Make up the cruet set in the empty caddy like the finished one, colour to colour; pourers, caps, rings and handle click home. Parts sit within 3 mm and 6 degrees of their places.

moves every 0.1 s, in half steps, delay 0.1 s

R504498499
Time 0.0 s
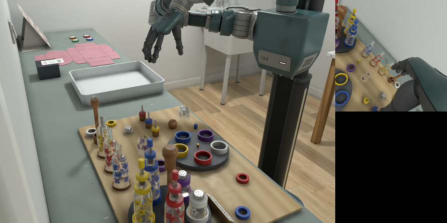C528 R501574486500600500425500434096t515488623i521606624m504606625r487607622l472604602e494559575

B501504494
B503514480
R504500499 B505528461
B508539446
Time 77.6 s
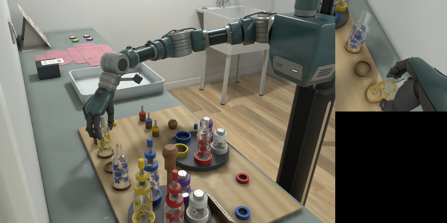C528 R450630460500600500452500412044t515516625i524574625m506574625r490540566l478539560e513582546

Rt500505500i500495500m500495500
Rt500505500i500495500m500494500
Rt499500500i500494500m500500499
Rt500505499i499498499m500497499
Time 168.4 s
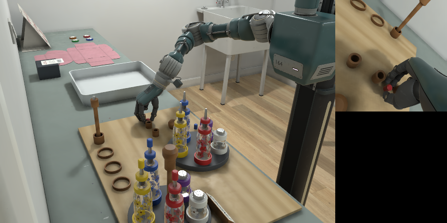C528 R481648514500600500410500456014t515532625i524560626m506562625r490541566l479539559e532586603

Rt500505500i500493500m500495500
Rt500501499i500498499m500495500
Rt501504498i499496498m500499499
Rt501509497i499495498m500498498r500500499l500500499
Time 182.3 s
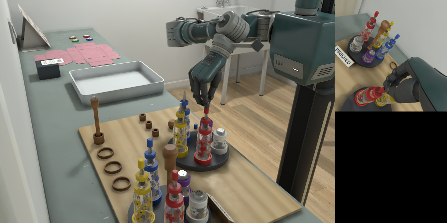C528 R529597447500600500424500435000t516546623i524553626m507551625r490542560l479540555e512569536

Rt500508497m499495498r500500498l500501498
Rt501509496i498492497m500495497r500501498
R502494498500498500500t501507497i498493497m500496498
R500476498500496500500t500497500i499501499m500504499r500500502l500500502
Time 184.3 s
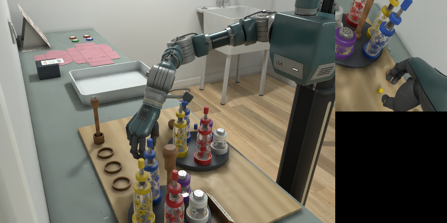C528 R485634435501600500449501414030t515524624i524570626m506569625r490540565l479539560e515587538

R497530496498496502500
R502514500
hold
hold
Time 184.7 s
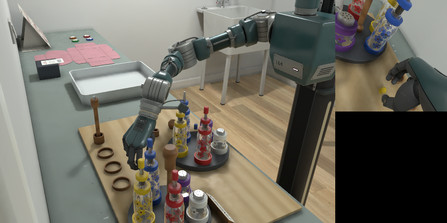C528 R483642434500600500452500412030t515524624i524570626m506569625r490540565l479539560e516591537

R502516498i500498500m500499500
R500532498t500504501i500494500m500495500
R502534500
R504524499t500504500i500494500m500495500
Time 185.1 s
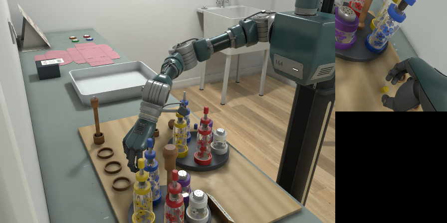C528 R483645434500600500452500412028t515525624i524568626m506568625r490540565l479539560e517592536

R504512499t500506500i500494500m500495500
R502504500i500494500m500495500
Rt500504500i500494500m500495500
Rt500505500i500494500m500495500
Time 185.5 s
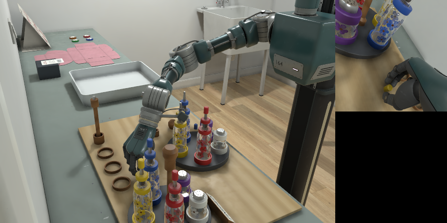C528 R483648434500600500452500412015t515531625i524560626m506562625r490540565l479539560e517594536

Rt500505500i500494500m500495500
Rt500505500i500493500m500495500
Rt500500499i499498499m500495500
Rt501506498i499496498m500499499
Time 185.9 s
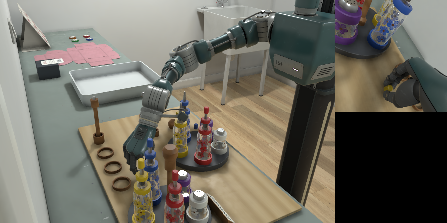C528 R483648434500600500452500412007t515534625i525555627m506557626r490540565l479539560e517594536

R504496499t501511497i498496498m500498498r500500498l500500498
R506480501t502516495i499494497m500497497r500500497l501500497
R509460507t502514496
R519442513t502512496i498493497m500494497r500500497l501501497e487472519
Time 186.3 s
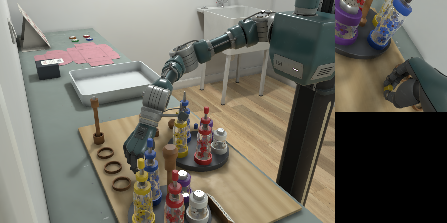C528 R484647434500600500452500412005t515536624i524555626m506556625r490540564l479539558e517593536

R528432520r500500497
R537422526l500500498
R542416531r500500497l500500498
R544410531
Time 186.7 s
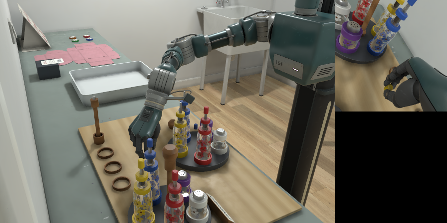C528 R489633438499600500452499412005t515536624i524555626m506556625r490540561l479540555e514587543

R546412533502500498500t501511497r500501497l500501498
R546412533e491456528
R546414533e492454526
R546414533r499501499l500501498
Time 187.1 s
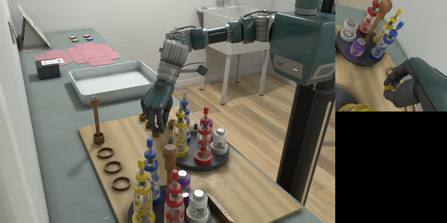C528 R498614446500600499452499412005t515536624i524555626m506556625r491541558l479540553e512579550

R548416532
R544430533
R539448528r500501499
R530480519
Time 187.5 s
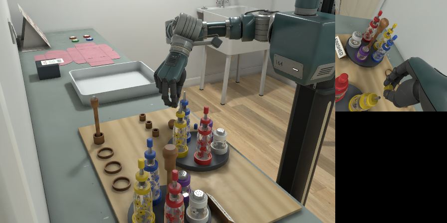C528 R507597453500600500452500412005t515536625i524555626m506556625r490542557l478541551e511571555

R520504513
R511512506
hold
hold
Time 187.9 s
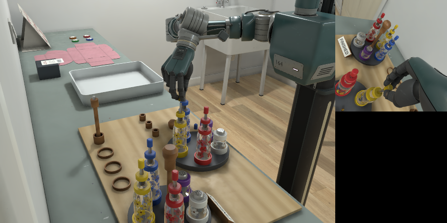C528 R511596456500600500452500412005t515536625i524555626m506556625r490542556l478541551e511571557

hold
R502500498
R504504497
R504510497
R504512499
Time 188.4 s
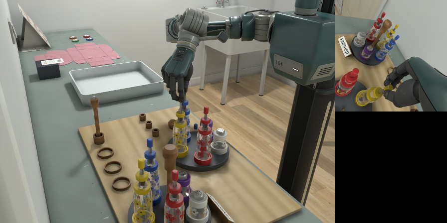C528 R511597456500600500452500412005t515536625i524555626m506556625r490542556l478541551e511571557

R502510500
R502510500
R504510499
R504512499
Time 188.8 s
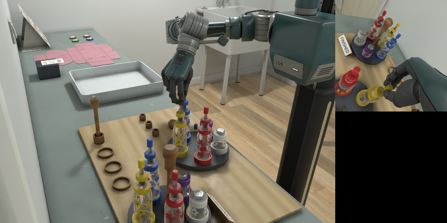C528 R511599456500600500452500412005t515536625i524555626m506556625r490542556l478541551e512573558

R504512499
R502512500
R502510500t500512496i499494498
R504498499
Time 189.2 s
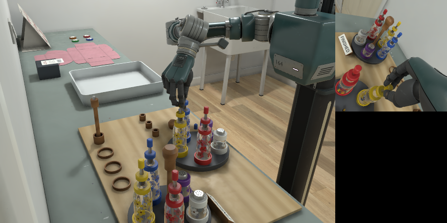C528 R511601456500600500452500412005t515536625i524555626m506556625r490542556l478541551e512574558

hold
hold
hold
hold
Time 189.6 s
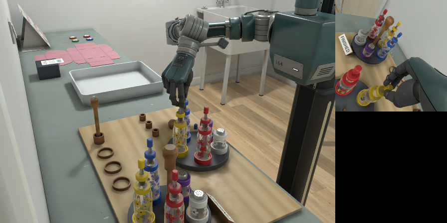C528 R511601456500600500452500412004t515536624i525554626m506556625r490542556l478541551e512574558

hold
R502498498t500506498i499497499m500497499
Rt500501500i500499500m500499500
R502496500t500499500i500501500m500501500
R502494500t500499500i500502500m500502500
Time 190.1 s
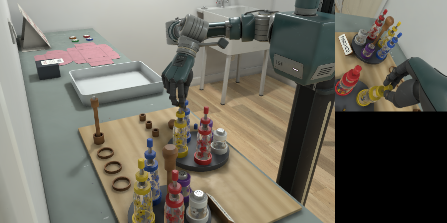C528 R511601456500600500452500412006t515535625i525555626m506557625r490542556l478541551e512574558

R502488500t500498500i500502500m500503500
R504482497t500498500i500503500m500503500
R501480496t500496500i500507500m500505500r500498502l500499502
R499482496t501498500i499506500m500503500r500498506l500498505
